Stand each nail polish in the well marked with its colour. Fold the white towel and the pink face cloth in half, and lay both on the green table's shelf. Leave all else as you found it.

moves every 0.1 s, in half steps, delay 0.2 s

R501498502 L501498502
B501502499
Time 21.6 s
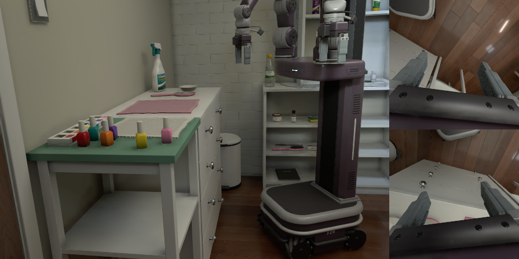C515 R558536679500600499527499404094e600434710 L623530569501600501527501404094e640429620

B504506497
R500500500 B507512494
B511519491
B515526488
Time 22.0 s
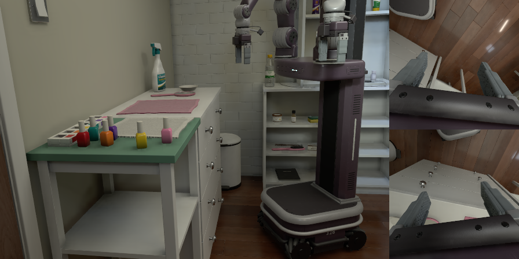C515 R558536678500600499526499403094e600434707 L622530567500600500526500403094e638429617

B519532486
B522536483
B526541480
B529546478
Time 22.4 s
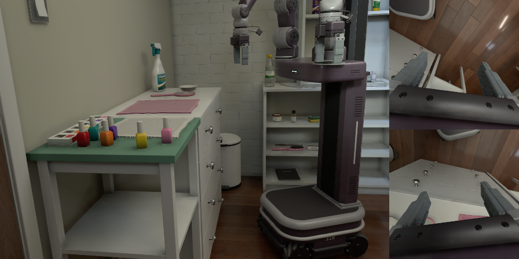C515 R553536666500600499522499402094e597434695 L613530553501600501522500402094e631429603

B531550477
B533554475
B535557473
B537559472
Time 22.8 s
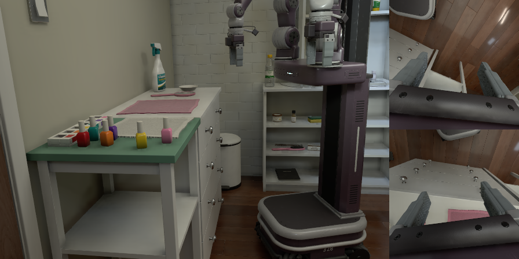C515 R545536649500600499515499401094e591434674 L597530532501600501515500401094e619429581

B538561471
B538561471
B538562471
B538561471
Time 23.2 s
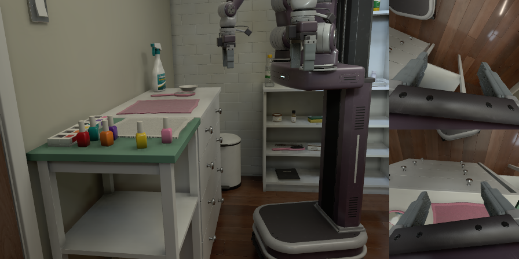C515 R533536628500600499506499400094e581434650 L575530507501600501506501400094e601429554

B538560471
B537559472
B535556474
B533553475
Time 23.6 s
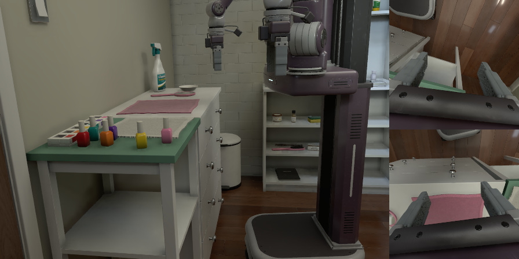C515 R520536609500600499498499400094e569434626 L551530484501600501498501400094e581429529

B531551476
B528547478
B526542480
B523537482
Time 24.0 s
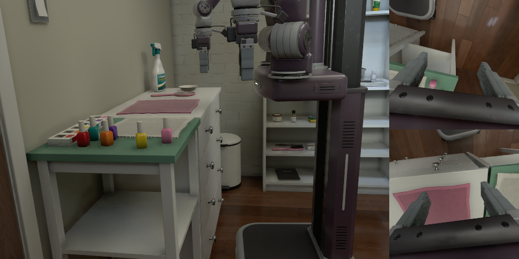C515 R507536593500600499490500400094e558434607 L529530467501600501491501400094e563429509

B519532485
B515525488
B512519491
B508514494
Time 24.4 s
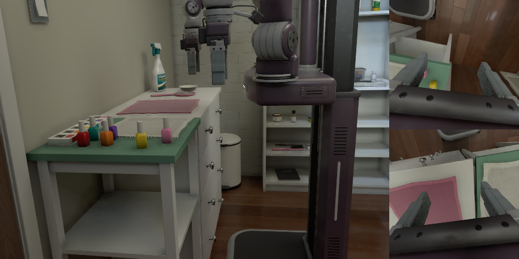C515 R499536584500600500486500401094e550434595 L514530457501600501486501401094e550429498

B504508497
hold
hold
hold
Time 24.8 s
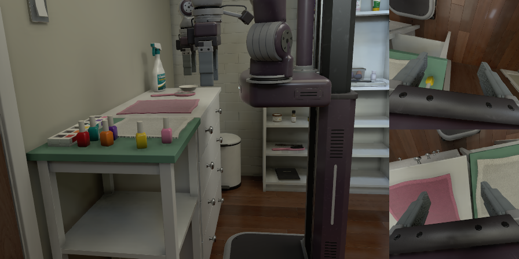C515 R496536581500600499485500401094e548434592 L511530454501600501485501401094e547429494

hold
hold
hold
hold
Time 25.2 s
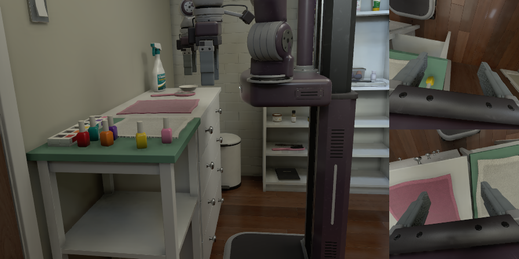C515 R497536581500600499485499401094e548434592 L511530454501600500485501401094e547429494

hold
R501494504500500500495 L486504523502502506492
R502490508500500500487 L467512545502506514479
R503484510 L453518566504508522500
R503482512500500500492 L442522581508510527486
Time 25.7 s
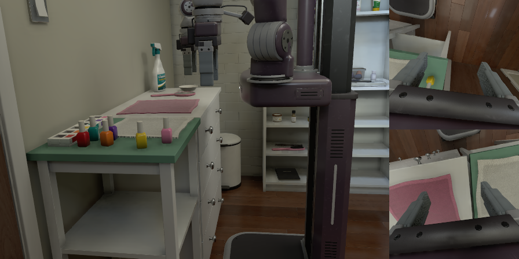C515 R497535582500600499485500401082e549433592 L509531457498600501484501401080e547429495

R502480514 L435524590508510529500
R502480514500500500492 L433524592507510531487
R501480512 L435522592507510531500
R503480512500500500495e507496502 L440520586508510529492e490514507
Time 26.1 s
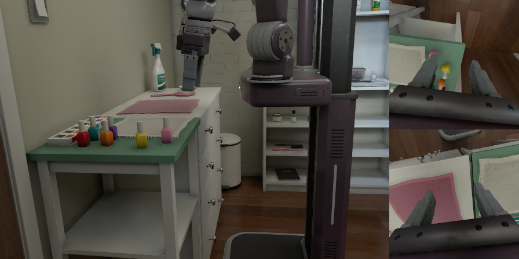C515 R497531584500600499485499401065e551432593 L496536474480598506477501403047e546429498

R503484510e511496503 L450516573507508525500e495510504
R502488508e507498502 L462510555506506519500e496518507
L482504530
L495500510502502506500
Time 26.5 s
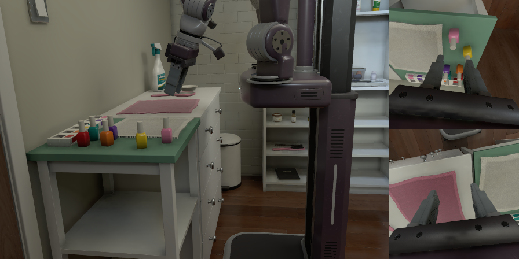C515 R497528586500600499485499401060e554431594 L484541491463592511471500404038e544432499

hold
hold
L501500502
R502510499e500510500 L501510502e498510499
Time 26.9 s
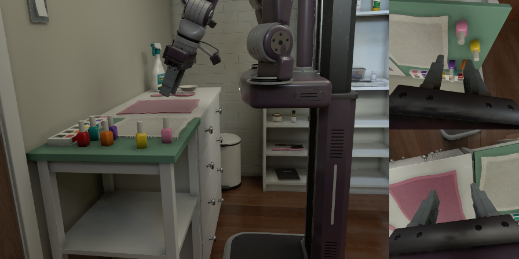C515 R498527587500600499485499401060e554431594 L482541493459591512470499405038e544433499

R502526499e500528500 L502526501e500526500
R500538500e500540500 L502538499e500540500
R501540502e500542500 L500540500e500544500
R501534502e502538499 L501534502e500538500
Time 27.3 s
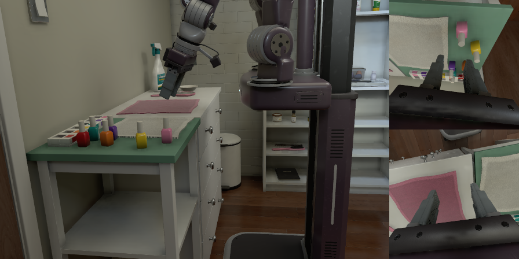C515 R498531586500600499485499401060e553436594 L482545493459591512470499405038e544438499

R502520499e502524499 L502520501e502524499
R502506499 Le502510499
hold
hold
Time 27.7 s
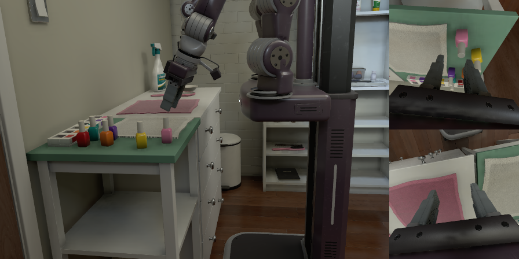C515 R497537586500600499485499401060e554442594 L482551493459591513470500405038e544444499

hold
L503510489501494498500
L502522479501490498496
L493538483
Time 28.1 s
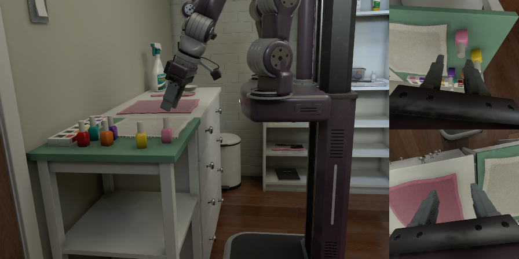C515 R498537587500600499485499401060e554441594 L482552492460591512471500404038e543444499

L484548496
L483544505e461528488
L487534506e465518494
L492518502e480510497
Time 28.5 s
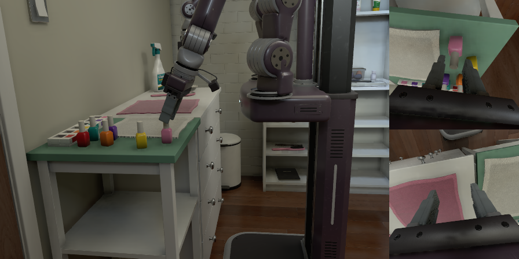C515 R498537586500600499485499401060e554441594 L479561490460591512474501404034e536449496

L498504501501498502497
L502498501500498500497
L502498501500500500478
hold
